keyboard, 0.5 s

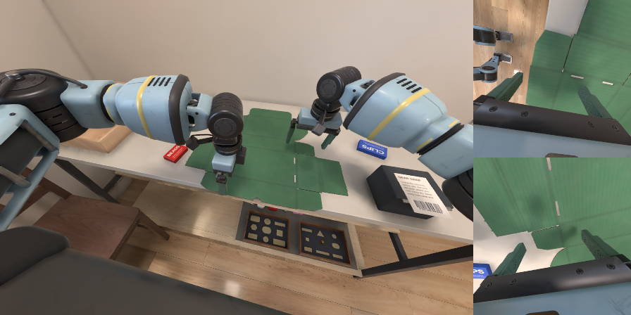R 241 373 405, -1 99 11, -98 -3 22, 110. L -22 388 281, -1 100 4, 22 -3 97, 110. Base. Camera 428, 0 74 67, 100 0 0

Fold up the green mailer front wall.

R> d2 f9 w4 L> f1
